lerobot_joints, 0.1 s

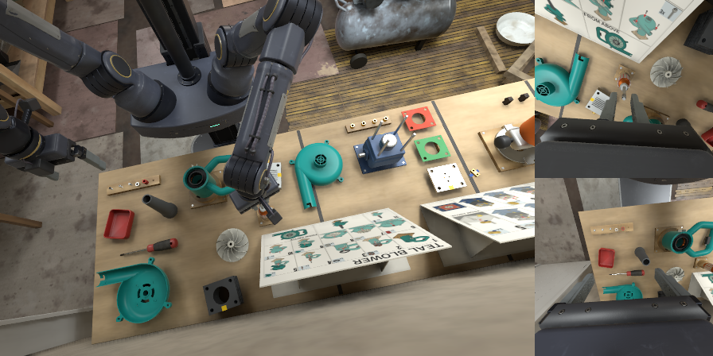R joints 1 6 12 97 -21 82 15, 380 -224 337, 1 -1 -100, 0 100 -1, 110. L joints 10 40 27 84 -40 70 -129, 511 186 181, 0 0 -100, 34 -94 0, 24. Torso joints 526. Base. Camera 714 242 888, -36 -3 -93, 19 98 -10
{"right_j1.pos": 0.5, "right_j2.pos": 6.3, "right_j3.pos": 11.9, "right_j4.pos": 96.7, "right_j5.pos": -20.9, "right_j6.pos": 82.0, "right_j7.pos": 15.4, "right_grip.pos": 100, "left_j1.pos": 9.7, "left_j2.pos": 40.5, "left_j3.pos": 27.5, "left_j4.pos": 84.5, "left_j5.pos": -40.2, "left_j6.pos": 70.1, "left_j7.pos": -129.1, "left_grip.pos": 22, "t1.pos": 525.8, "forward.pos": 0.0, "left.pos": 0.0, "turn_left.pos": 0.0}

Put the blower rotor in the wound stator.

{"right_j1.pos": 0.5, "right_j2.pos": 6.3, "right_j3.pos": 11.9, "right_j4.pos": 96.7, "right_j5.pos": -20.9, "right_j6.pos": 82.0, "right_j7.pos": 15.4, "right_grip.pos": 100, "left_j1.pos": 10.1, "left_j2.pos": 42.0, "left_j3.pos": 26.6, "left_j4.pos": 85.7, "left_j5.pos": -41.3, "left_j6.pos": 67.3, "left_j7.pos": -128.3, "left_grip.pos": 22, "t1.pos": 525.8, "forward.pos": 0.2, "left.pos": 0.1, "turn_left.pos": 0.0}
